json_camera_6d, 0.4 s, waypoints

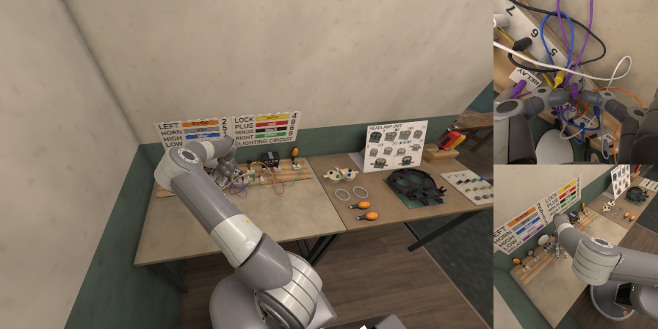R -120 89 1073, -12 64 76, -57 59 -57, 19, tips 0 -23 157, 30 125 156, 0 19 160, -30 121 160. Base. Camera 890, 0 -71 -71
{"arm": {"position": [-0.120, 0.089, 1.073], "rotation": [0.811, 0.504, -0.296, -0.573, 0.585, -0.574], "gripper": 0.019, "thumb": [0.000, -0.023, 0.157], "index": [0.030, 0.125, 0.156], "middle": [0.000, 0.019, 0.160], "ring": [-0.030, 0.121, 0.160]}, "base": [0.000, 0.000, 0.000]}

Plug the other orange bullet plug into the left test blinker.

{"arm": {"position": [-0.095, 0.057, 1.036], "rotation": [0.808, 0.508, -0.298, -0.577, 0.580, -0.576], "gripper": 0.017, "thumb": [0.000, -0.022, 0.158], "index": [0.030, 0.124, 0.157], "middle": [0.000, 0.019, 0.160], "ring": [-0.030, 0.125, 0.157]}, "base": [0.000, 0.000, 0.000]}
